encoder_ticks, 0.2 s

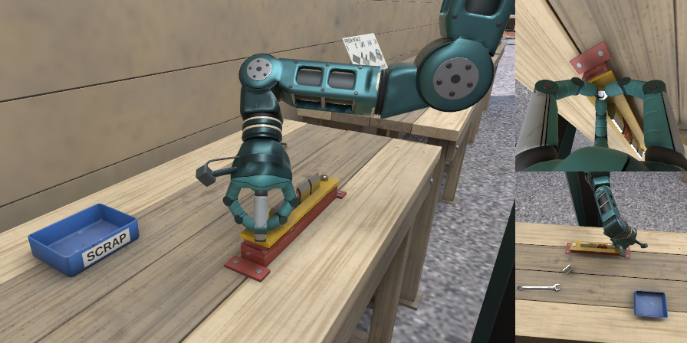R joints 7 1 91 39 -101 80, 372 31 49, 0 0 -100, 13 -99 0, 14, tips 0 -16 136, 13 8 136, -14 8 136. Torso joints 811. Base. Camera 301 563 389, 13 -91 -40, -99 -15 1
2131,2058,3087,2493,898,2956,14,0,-16,136,13,8,136,-14,8,136,811,0,0,2048

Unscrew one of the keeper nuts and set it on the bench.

2133,2052,3096,2497,911,2978,15,0,-16,137,14,8,136,-14,8,136,811,0,0,2048
